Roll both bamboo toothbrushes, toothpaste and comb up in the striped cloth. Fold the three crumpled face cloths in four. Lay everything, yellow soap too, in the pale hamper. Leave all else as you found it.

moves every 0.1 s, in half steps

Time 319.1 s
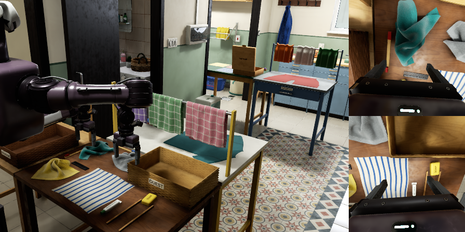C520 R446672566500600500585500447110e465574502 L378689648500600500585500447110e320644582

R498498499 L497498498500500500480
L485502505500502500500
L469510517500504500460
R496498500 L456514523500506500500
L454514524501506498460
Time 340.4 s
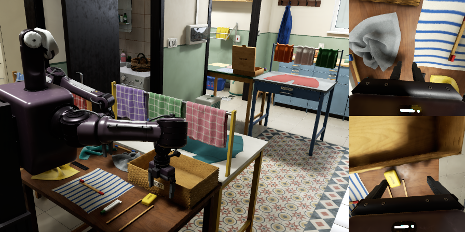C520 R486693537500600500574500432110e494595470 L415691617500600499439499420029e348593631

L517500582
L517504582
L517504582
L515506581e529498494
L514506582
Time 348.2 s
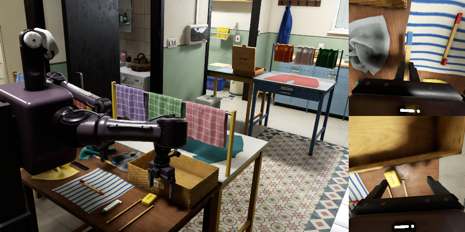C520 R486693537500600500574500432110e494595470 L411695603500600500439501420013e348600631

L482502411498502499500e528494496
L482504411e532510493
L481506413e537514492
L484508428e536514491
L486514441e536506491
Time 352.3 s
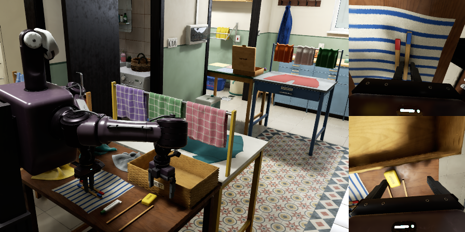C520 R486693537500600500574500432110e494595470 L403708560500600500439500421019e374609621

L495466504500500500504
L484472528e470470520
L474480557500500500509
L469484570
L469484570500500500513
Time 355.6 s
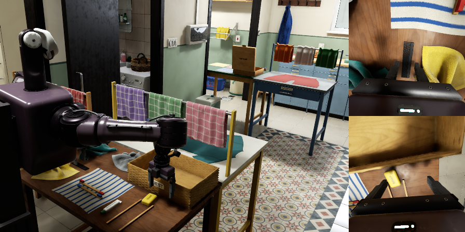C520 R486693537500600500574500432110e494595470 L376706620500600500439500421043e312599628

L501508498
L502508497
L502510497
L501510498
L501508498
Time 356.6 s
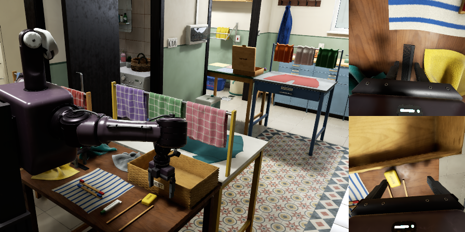C520 R486693537500600500574500432110e494595470 L377711620500600500439500421043e315601629

L498500499
hold
hold
hold
L498498499500500500497
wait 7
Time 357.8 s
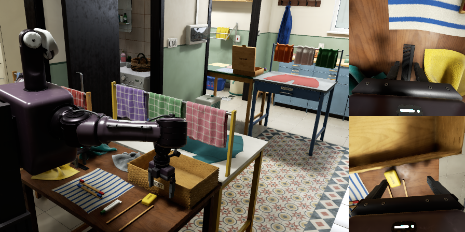C520 R486693537500600500574500432110e494595470 L377711620500600500439500421040e314601629

L501498498500500500497
hold
L498500499500500500497
hold
L498498499500500500497
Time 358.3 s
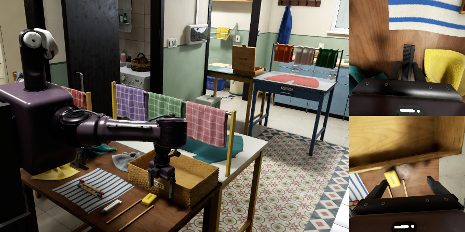C520 R486693537500600500574500432110e494595470 L377711620500600500439500421034e315601629

L498498499
L498498499500500500497
hold
L499500497500500500497
hold
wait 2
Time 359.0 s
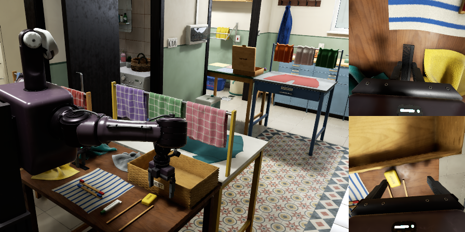C520 R486693537500600500574500432110e494595470 L377711620500600500439500421028e315601629

L502484497
L505466496
L506460494
L505462491
L515468479
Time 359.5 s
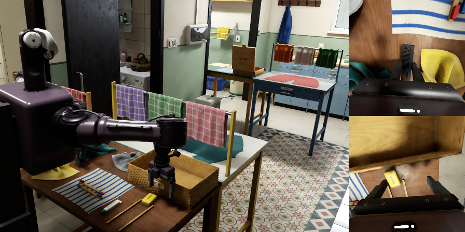C520 R486693537500600500574500432110e494595470 L379702618500600500439500421028e313599628

L525474466
L528476461e540490511
L528476461e539490509
L527478458e543492509
L526480455e546494508
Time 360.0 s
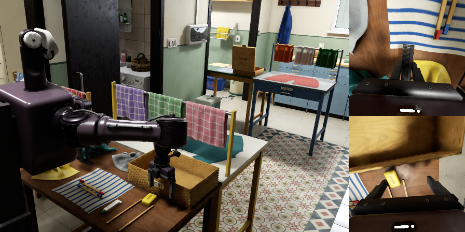C520 R486693537500600500574500432110e494595470 L387696607500600500439500421028e322597631

L524488447e553500508
L524500435e560508507
L523506432e566510506
L523506432e570508504
L523506432
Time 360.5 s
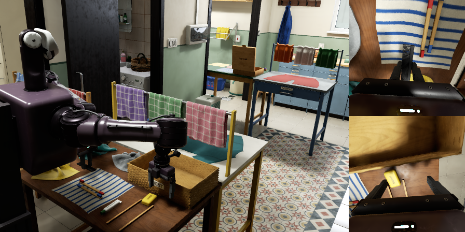C520 R486693537500600500574500432110e494595470 L393696592500600500439500421028e339598632

L524506431
L524506431
L523506432
L523506432e584498475
L521506436e584486470
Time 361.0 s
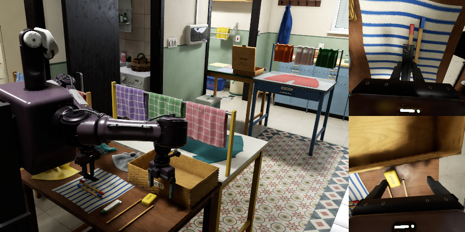C520 R486693537500600500574500432110e494595470 L401698571500600500439500421028e361601628

L513510457e556498479
Re501496503 L504514477e524512486
L503516488e511516493
L502520489501500498500
L500522488
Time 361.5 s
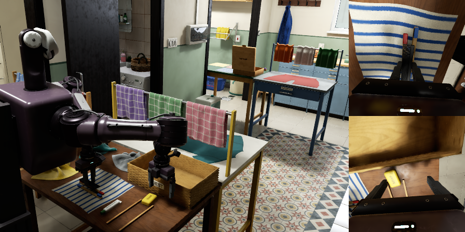C520 R486693537500600500574500432110e494594471 L403703565500600500439500421028e371603624

L503516488
L501510491
hold
hold
hold
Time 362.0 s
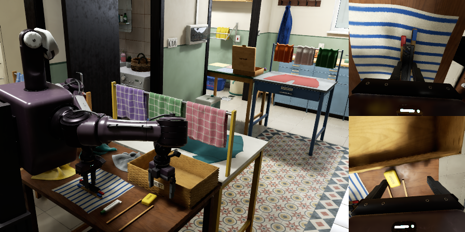C520 R486693537500600500574500432110e494594470 L403705564500600501439500421028e372606623

hold
hold
L497498501
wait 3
L497502501
L497506501
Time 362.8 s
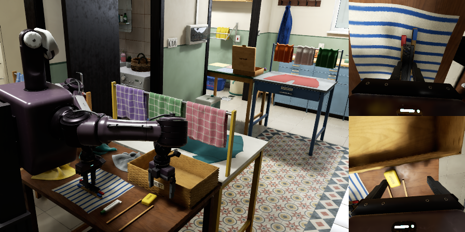C520 R486693537500600500574500432110e494594470 L403706564500600500439500421028e372606623

L498510499
L498510499
L497510498
L496508500
L497506501
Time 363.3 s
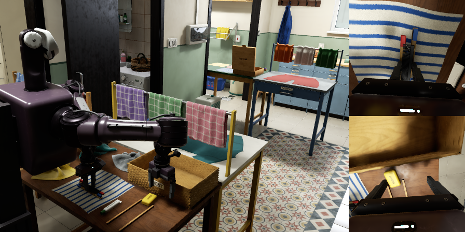C520 R486693537500600500574500432110e494594470 L403708564500600500439500421028e372607622

hold
hold
L498500499500500500508
hold
hold
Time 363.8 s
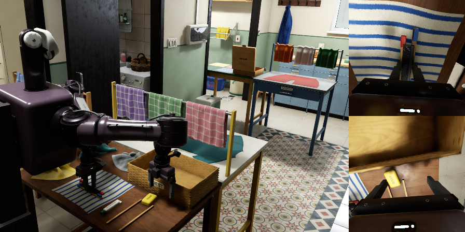C520 R486693537500600500574500432110e494594470 L403709564500600500439500421036e372608622

hold
hold
hold
L496484500
L495470501
L495468501
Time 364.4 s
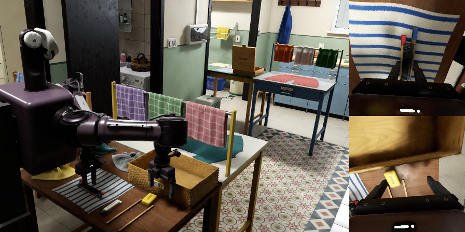C520 R486693537500600500574500432110e494594470 L403706564500600500439500421036e372606623

L494470503
L484472519
L474478533
L469482542
L468482544e442474524
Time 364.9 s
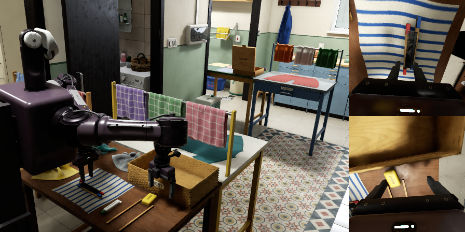C520 R486693537500600500574500432110e494594471 L397698572500600500439500421036e362601627

L469482545e442472520
L470482543
L470482543
L471482538
L480488523
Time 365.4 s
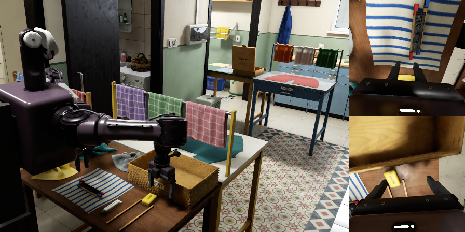C520 R486693537500600500574500432110e494594470 L390693583500600500439500421036e345595631

hold
hold
hold
hold
B499500501
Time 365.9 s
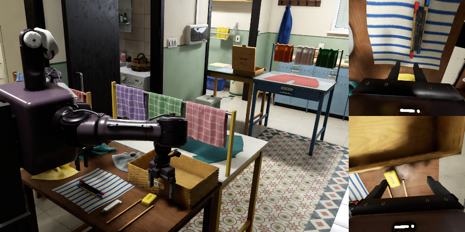C520 R486693537500600500574500432110e494594471 L390693583500600500439500421036e343594632

B490503505
B476506512
B462509518
B457510521
B460510519
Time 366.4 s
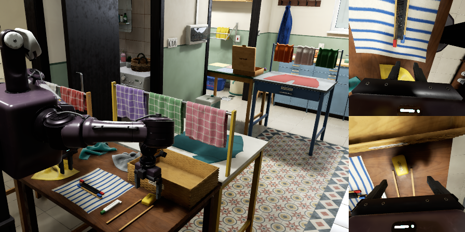C520 R472693535500600500577500436110e483594468 L373693576500600501443500418036e325594622

B473507513
B490503505
hold
hold
hold
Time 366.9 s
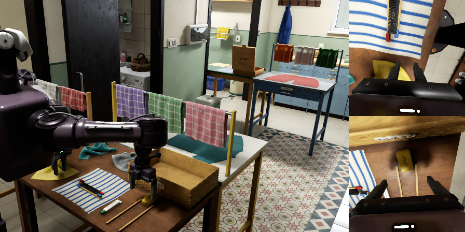C520 R467694534499600499578500438110e478594468 L367694573500600500445500417036e316595617

hold
hold
hold
hold
hold
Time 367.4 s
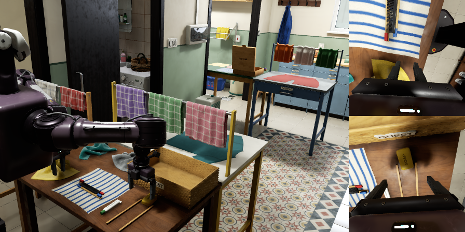C520 R466693533500600500578500438110e478594467 L366693572500600500445500417036e316594617

hold
R467500497500498500481
R436500495500496500463
R426502496501496498500
R427502499501496498460
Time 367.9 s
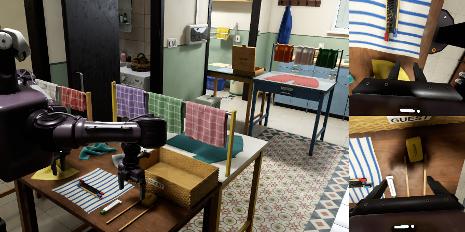C520 R453694533500600500580500440109e478595470 L366693572500600501445500417036e316594617

R428504500500494500500
R432504497499494502460
R447510495500496500464e499504530
R464514495502498501476e499502522
R471518495e499506518
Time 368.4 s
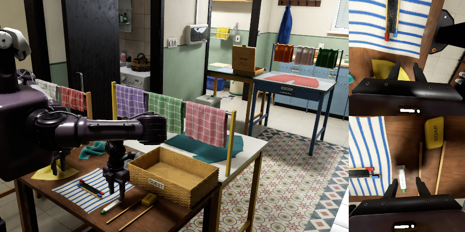C520 R440697533500600500582500443049e478596478 L366693572500600500445500417036e317594617

R472518496500500500497e498516520
R472516496500498500500e497512521
R475516495e499508518
R484510495e498508511
hold
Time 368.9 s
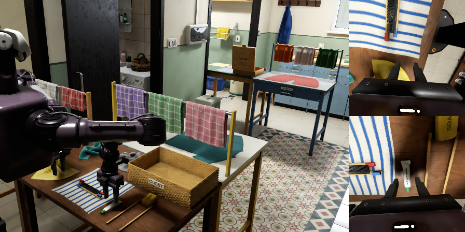C520 R433701532500600500583500444046e478599482 L366693572500600500445500417036e316595617

hold
R500498500
R498500499500500500497
R497510498
R493522496
R492528498
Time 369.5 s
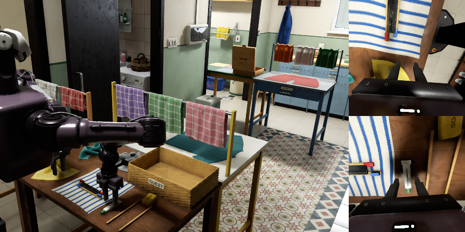C520 R433704531500600500583500444043e478601483 L366693572500600500445500417036e316595617

R493526496500500500497
R495520497
R497516498
R498514499
R499512497
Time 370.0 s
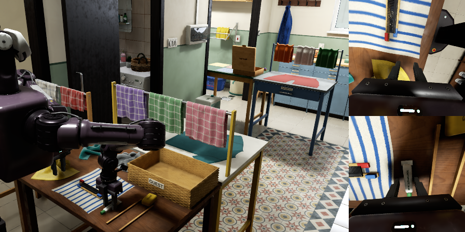C520 R432710531500600500583500444040e477604485 L366693572500600500445500417036e316595617

hold
R498500499
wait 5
R498498499
hold
hold
R498498499501500498497
hold
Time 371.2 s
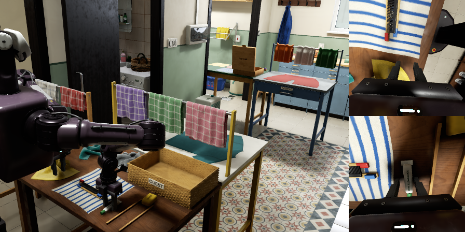C520 R432710531500600500583500444040e477605485 L366693572500600500445500417036e316595617

R499500497500500500500
hold
R498498499500500500497
R498498499
R498498499500500500497
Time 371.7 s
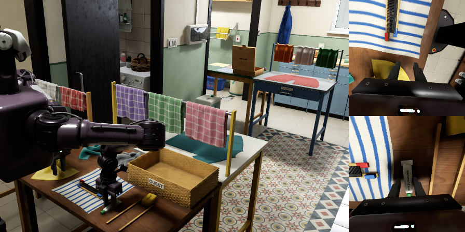C520 R432710531500600500583500444034e477605485 L366693572500600500445500417036e316595617

hold
R498500499500500500497
hold
R498498499500500500497
hold
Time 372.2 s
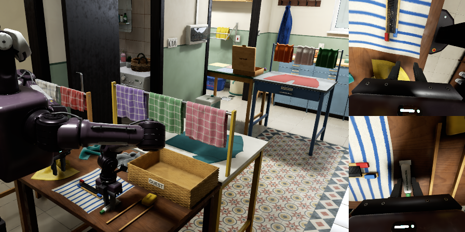C520 R432710531500600500583500444025e477605485 L366693572500600500445500417036e316595617

R498498499500500500497
hold
R499500497500500500497
hold
hold
R498500499500500500496
R498500499500500500508
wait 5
